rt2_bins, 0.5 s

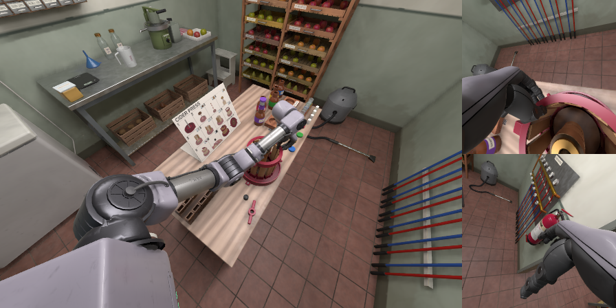R 423 -451 501, 0 0 -100, 100 0 0, 96, tips 15 -12 123, 26 105 124, 5 106 125, -16 106 122, -40 102 103. L 619 403 175, -28 10 -95, -92 27 30, 10, tips 15 -35 124, 22 -60 125, 5 -60 125, -12 -43 56, -28 -40 50. Base. Head 65 54. Camera 190 66 789, 24 53 -81, 91 -42 0

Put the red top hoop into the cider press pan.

0 128 128 128 128 128 128 0 128 128 128 128 128 128 128 128 128 128 128 128 128 128 128 128 128 125 128 128 128 255 128 128 128 128 128 128 128 128 128 128 128 128 128 128 128 128 128 128 128 128
